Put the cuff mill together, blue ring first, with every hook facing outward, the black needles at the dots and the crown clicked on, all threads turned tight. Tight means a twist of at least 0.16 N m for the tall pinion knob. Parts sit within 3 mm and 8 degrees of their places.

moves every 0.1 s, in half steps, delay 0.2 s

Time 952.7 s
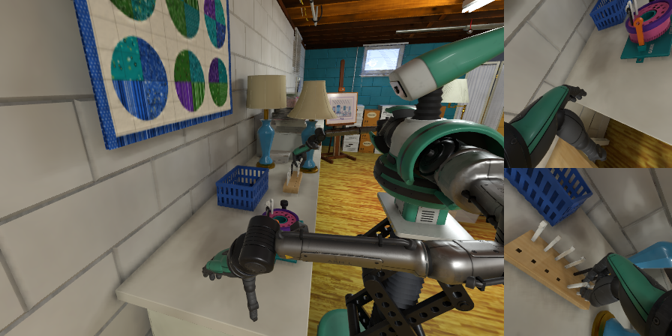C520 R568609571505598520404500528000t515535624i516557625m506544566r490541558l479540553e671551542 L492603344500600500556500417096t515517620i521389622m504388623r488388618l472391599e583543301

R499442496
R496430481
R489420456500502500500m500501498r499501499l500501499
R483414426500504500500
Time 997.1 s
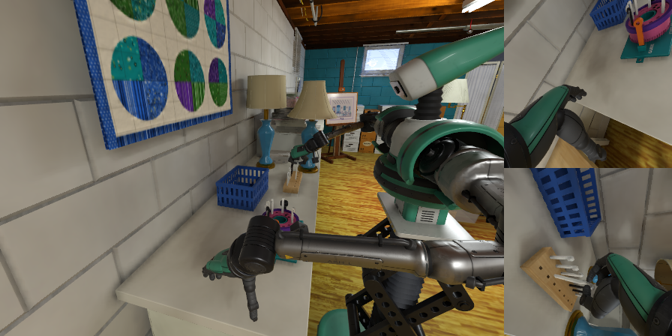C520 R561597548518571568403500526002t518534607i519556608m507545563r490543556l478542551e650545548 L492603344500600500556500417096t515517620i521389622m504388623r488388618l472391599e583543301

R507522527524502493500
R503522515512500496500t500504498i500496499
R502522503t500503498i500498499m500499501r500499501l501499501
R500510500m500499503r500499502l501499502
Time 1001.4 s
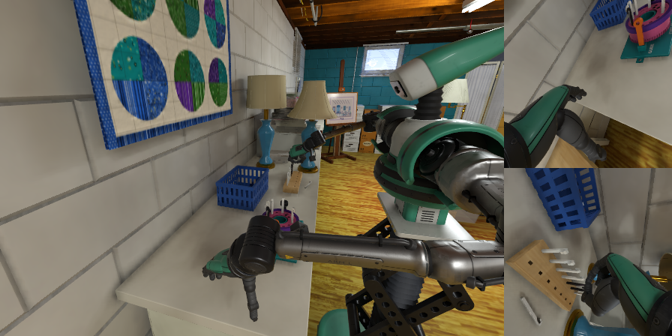C520 R558598550514587547404500528000t517540606i519551608m506544568r490542560l478540555e654544547 L492603344500600500556500417096t515517620i521389622m504388623r488388618l472391599e583543301

R459478462439502518500
R468482468450502515500i501499499
R477488477462502512500
R485494486476500507500
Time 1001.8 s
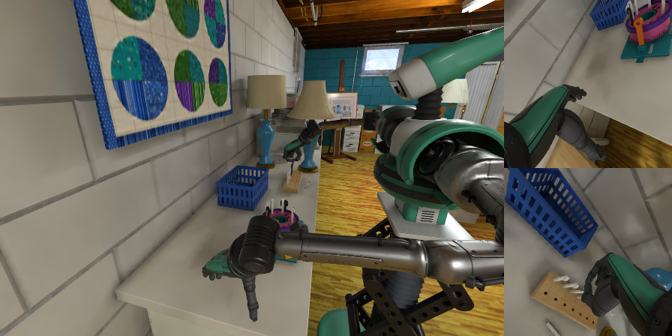C520 R550595541503599510404500529000t517539606i520551608m506544568r490542560l478540555e655543547 L492603344500600500556500417096t515517620i521389622m504388623r488388618l472391599e583543301

R492496491486500505500
R497498495
R499500498498500501500i500498499
hold
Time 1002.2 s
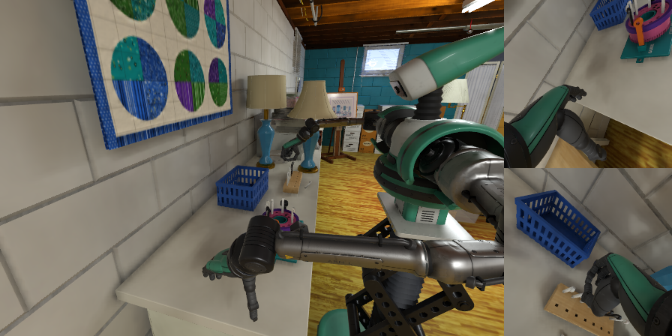C520 R548594540500600501404500529000t517539606i520551608m506544568r490542560l478540555e655543547 L492603344500600500556500417096t515517620i521389622m504388623r488388618l472391599e583543301

hold
Ri500499500
Rt500497506i498506508
Rt500480516i495525517m500499502r500499501
Rt498462518i496544516m500499504r500500502l500500502
Rt498460511i498542507m500500502r500500503
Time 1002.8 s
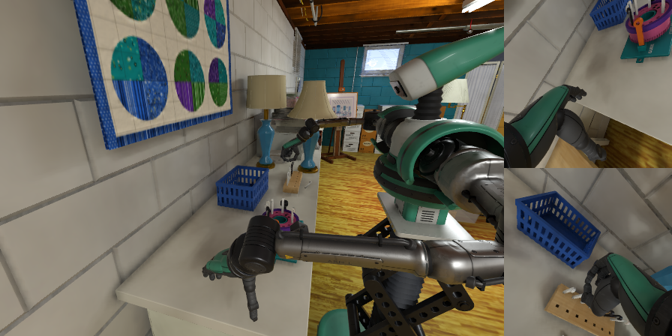C520 R548594539500600501404499529013t517527618i516568622m506544570r490541561l478540555e655543547 L492603344500600500556500417096t515517620i521389622m504388623r488388618l472391599e583543301

Rt500469501m500500504r500501503
Rt499484498i500511498r500500502l500500502
Ri500506498r500500502
Rt499497499i500503499r500499501
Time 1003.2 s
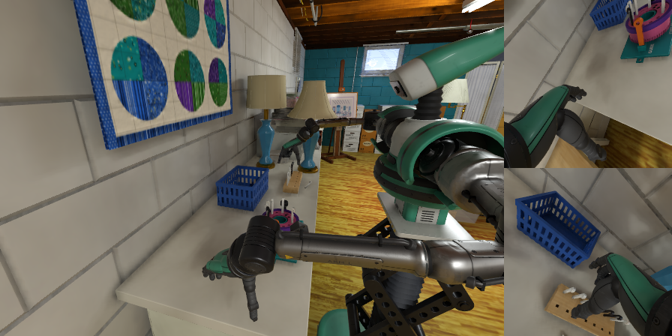C520 R548594539500600501404500529069t515489623i515604624m506543574r490541564l478540558e655543547 L492603344500600500556500417096t515517620i521389622m504388623r488388618l472391599e583543301

Rt500502501i500499500r500499502l501499502
R500510500t500510501i500494501r500499501
R500528500t500515501i500489501
R502540499t500513500i500492499
R501542502t500511500i500495499
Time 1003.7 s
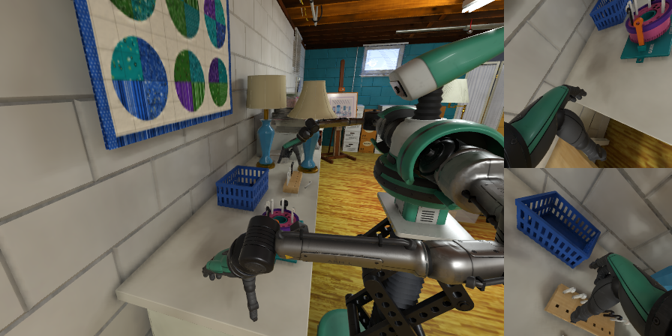C520 R548597539500600501404500529056t515498624i515595627m506543574r490540566l479539560e655543547 L492603344500600500556500417096t515517620i521389622m504388623r488388618l472391599e583543301

R500532500t500512500i500493499
R500520500t500514500i500488500
R502510499t500512500i500489500
Rt500510500i500488500
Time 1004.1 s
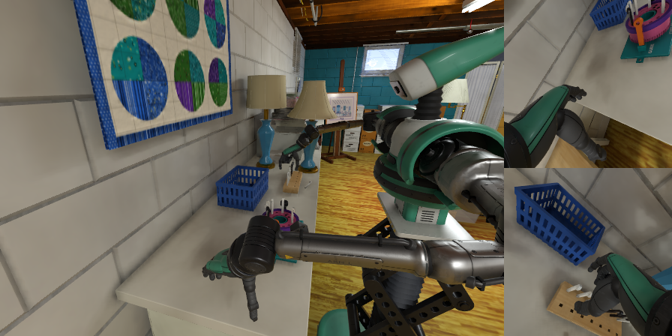C520 R548603540500600501404500529035t515513624i515584625m506543574r490540566l479539560e654544547 L492603344500600500556500417096t515517620i521389622m504388623r488388618l472391599e583543301

Rt500508500i500488500
Rt500508500i500488500
Rt500499500i500497500
Rt500504499i500494499m500500499r500500499l500500499
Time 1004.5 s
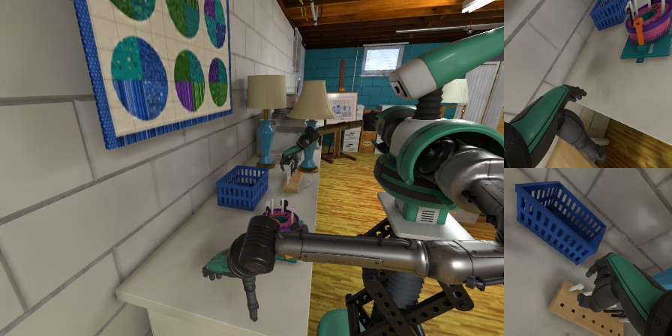C520 R548604540500600501404499529019t515524624i515571626m506543574r490540566l479539560e654544547 L492603344500600500556500417096t515517620i521389622m504388623r488388618l472391599e583543301

Rt500502500i499496500m500501500r499500500l500499500
Rt500504500l500499500
Rt500503500i500498500m500500501
R500504500i500496499l500501500
